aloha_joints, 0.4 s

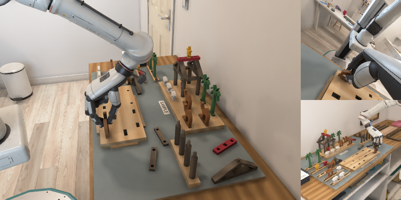R joints 16 27 98 -38 115 142, 454 -135 108, -3 1 -100, -96 28 3, 7, tips 22 52 176, 33 80 178, 8 79 177, -14 60 80, -31 59 73. Torso joints 501. Base. Camera 280 -807 630, 40 74 -54, 88 -48 -1
[0.280, 0.473, 1.707, -0.663, 2.002, 2.479, 0.05, 0.022, 0.052, 0.176, 0.033, 0.080, 0.178, 0.008, 0.079, 0.177, -0.014, 0.060, 0.080, -0.031, 0.059, 0.073, 0.501, 0.000, 0.000, 0.000]

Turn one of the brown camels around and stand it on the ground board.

[0.278, 0.471, 1.711, -0.666, 2.002, 2.462, 0.00, 0.023, 0.065, 0.172, 0.033, 0.074, 0.176, 0.008, 0.073, 0.175, -0.014, 0.061, 0.080, -0.030, 0.059, 0.073, 0.501, 0.000, 0.000, 0.000]
